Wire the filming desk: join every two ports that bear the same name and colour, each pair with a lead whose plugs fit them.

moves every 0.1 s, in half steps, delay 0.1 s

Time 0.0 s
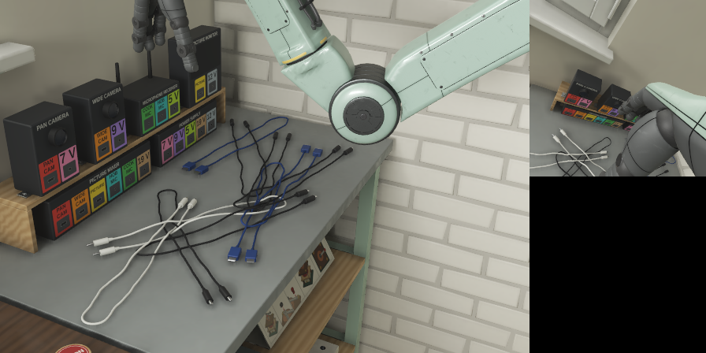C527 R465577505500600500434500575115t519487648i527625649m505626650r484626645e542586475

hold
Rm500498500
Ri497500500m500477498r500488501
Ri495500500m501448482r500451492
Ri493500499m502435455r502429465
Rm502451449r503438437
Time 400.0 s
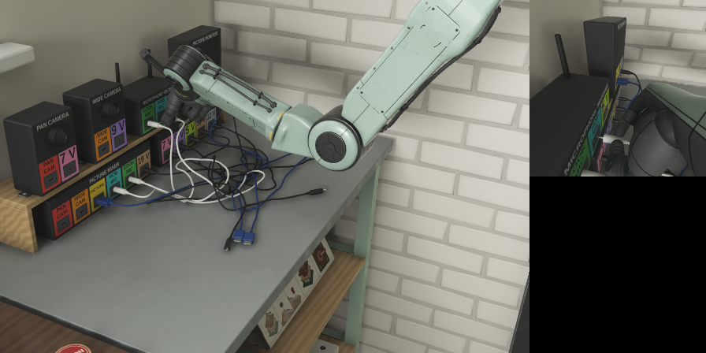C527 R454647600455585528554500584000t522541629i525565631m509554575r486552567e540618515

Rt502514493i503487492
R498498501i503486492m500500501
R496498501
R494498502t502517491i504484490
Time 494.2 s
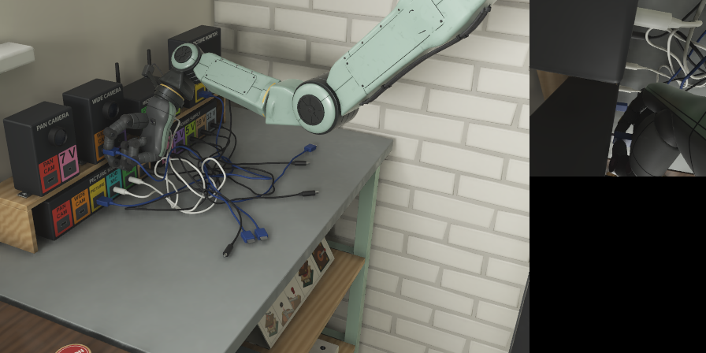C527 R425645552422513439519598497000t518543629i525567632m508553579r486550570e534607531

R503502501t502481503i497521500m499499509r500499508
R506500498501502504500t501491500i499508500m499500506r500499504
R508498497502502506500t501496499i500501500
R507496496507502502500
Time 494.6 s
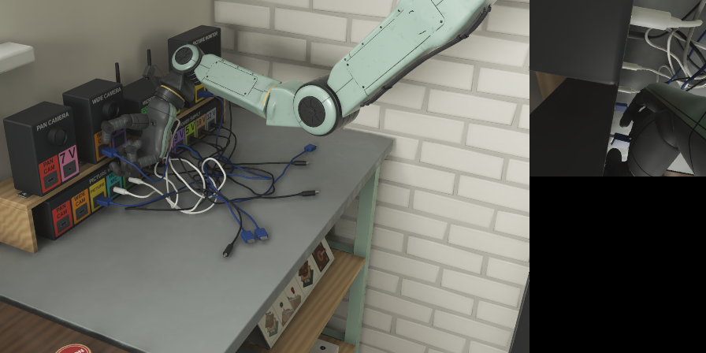C527 R425646552421512440518598497024t522527630i522588630m508552590r486549580e535609530

R507498496514502497500
R505500496525500492500i500499500
R505500496534500487500t499501500
R504500494540500482500
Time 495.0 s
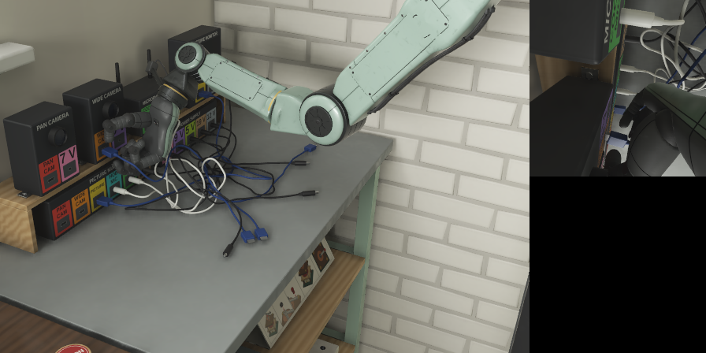C527 R427646551421520442519598508025t523525629i522586630m507553590r486549580e537612526

R504498494546500480500
R503498495550500479500t500501500
R503498495552500478500
R503498495552500478500
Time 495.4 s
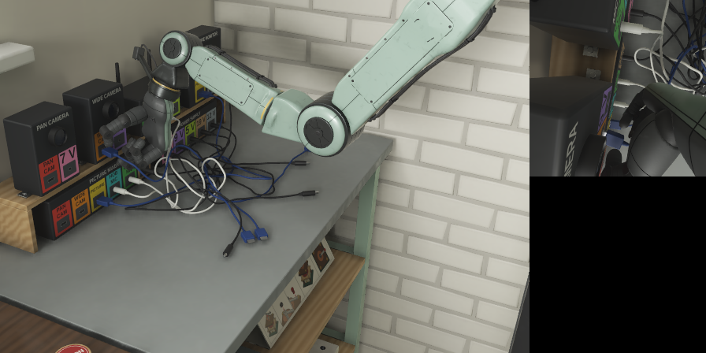C527 R428647551426549454533586539023t522527629i522586630m507553590r486549580e535613519

R503500495552500478500
R504500492551498477500
R504500492551498477500
R504500494552498478500
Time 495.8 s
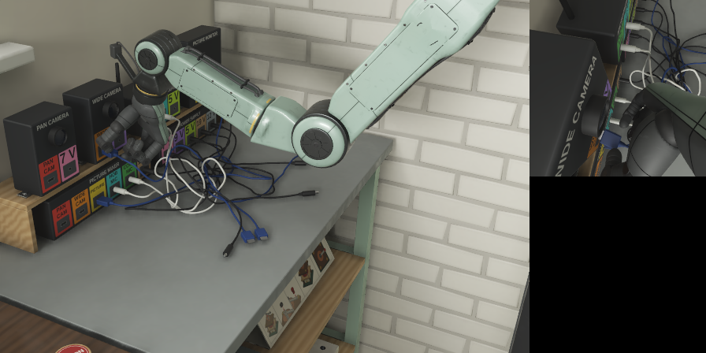C527 R429648551437574478544558568023t522527629i522586630m507553590r486549580e532614510

R504502494550498479500
R506502494546498480500
R506500494542496482500
R504502494535496484500
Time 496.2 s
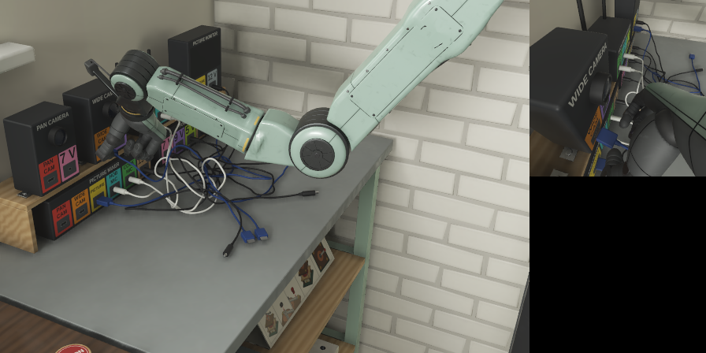C527 R431648551449586507549522584023t522527629i522586630m507553590r486549580e530615501

R503502495526498489500
R501502497515500493500
hold
hold
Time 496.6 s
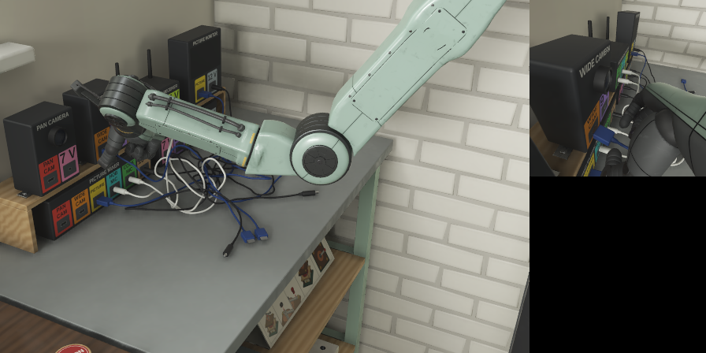C527 R432648551457587524548500588023t522527628i522586630m507553590r486549580e529615497

hold
hold
R498498494t500501500i500499500
R497498491t500505500i500495500
R497500492
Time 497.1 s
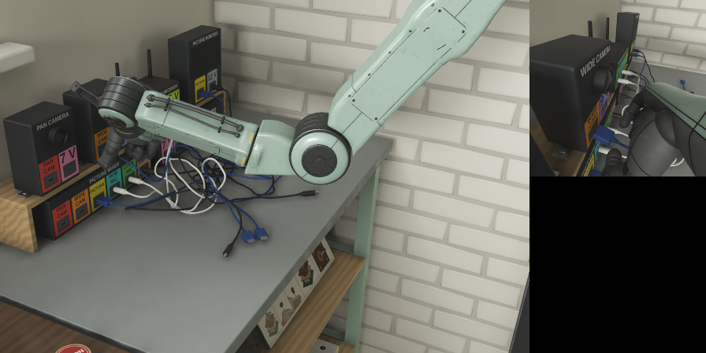C527 R432648551457587524548500588023t522527629i522585630m507553590r486549580e529615497

Ri500495500
Rt500502500i500495500
Ri501495500
Rt500502500i501495500
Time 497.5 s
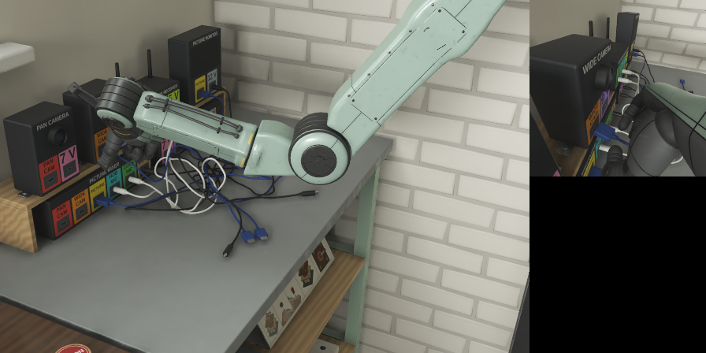C527 R432648550457587524548500588015t522532629i523580630m507553590r486549580e529615496

Rt500503500i501495500
Rt500503500i500495500
Rt500504500i500495500
Ri500495500
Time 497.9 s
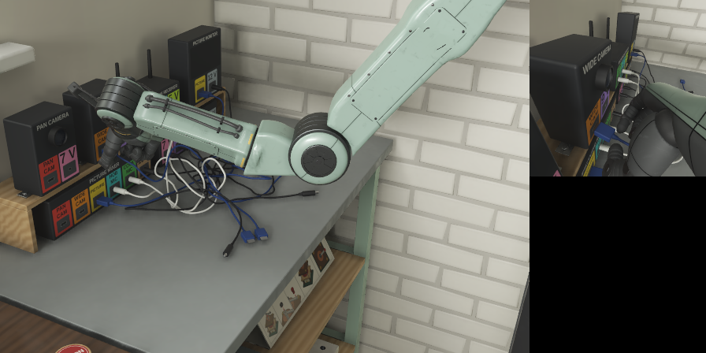C527 R432648550457587524548500588009t522535629i524574630m507553590r486549580e529615496

Rt500503500i501495500
Rt500503500i501495500
Rt500503500i500501500
R501498502t500504500i500501500
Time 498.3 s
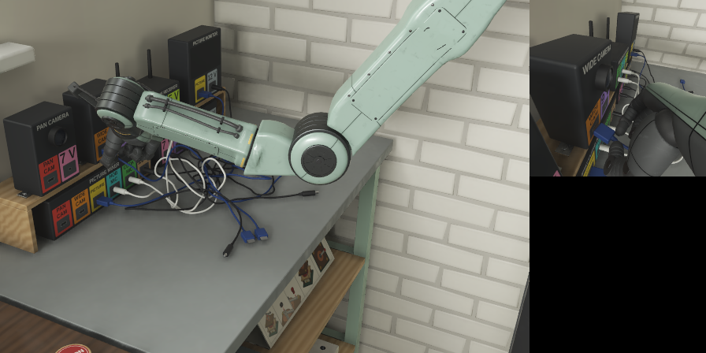C527 R432648550457587524548500588003t522538629i525569631m507553590r486549580e529615496

R499498504t500505500
R500498506t500505500
R500498506t500504498i500496498m500500499r500500499
R501498508t502513493i502486492m500500496r500500497
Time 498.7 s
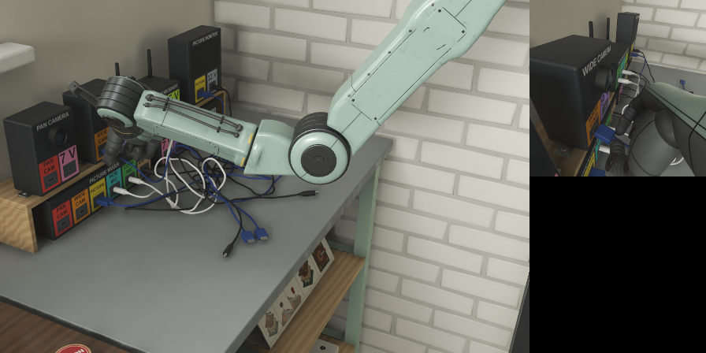C527 R432648550457587524548500588000t522542629i525571631m507553590r486549580e529615497

R500498506t504522487i505477486r500500496
R499498504t505527483i506473481m500500496
R497498503m500500496r500500497
R492500503501502502500t506527482i507472480r500500497
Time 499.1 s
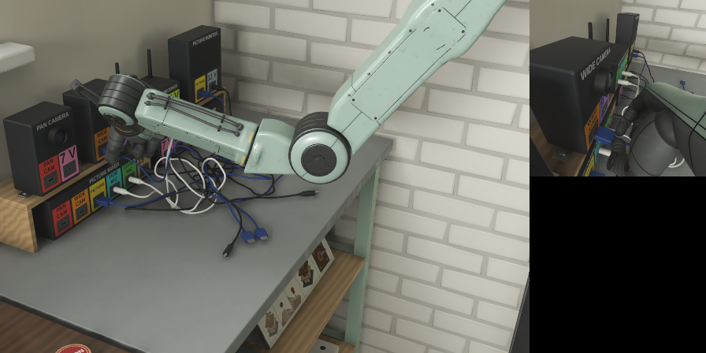C527 R432647552457587524548500587000t521544628i524569631m508553586r486549576e529615497

R487500504501504502500m500500496r500500497
R483498506500504500500t506527482m500500496r500501497
R479498507r500501497
R477498506500502500500t507527482i507471479m501500497r500501497
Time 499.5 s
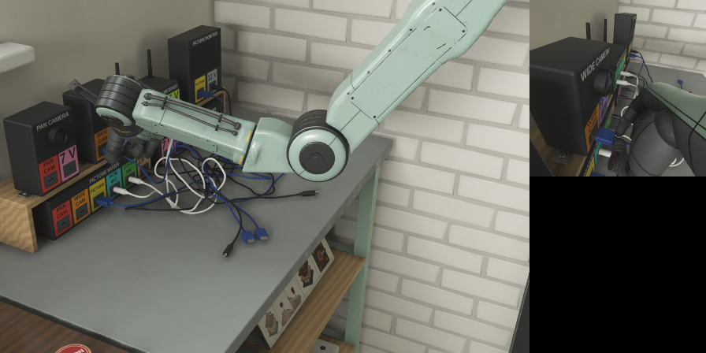C527 R432647552458587525551499586000t520545628i524570632m508553581r486549573e527613497

R477498506501502502500m501500497r500501497
R476498504
Rt508527482m500501497r500501497
R478496503
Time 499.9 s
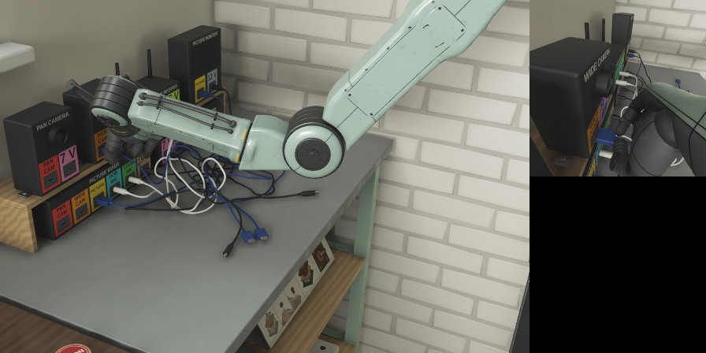C527 R431648552459587527553499585000t518545628i524570632m509553578r486551569e526612497

hold
R480496503498498501500
R485494499498502501500
R488490496499504503500
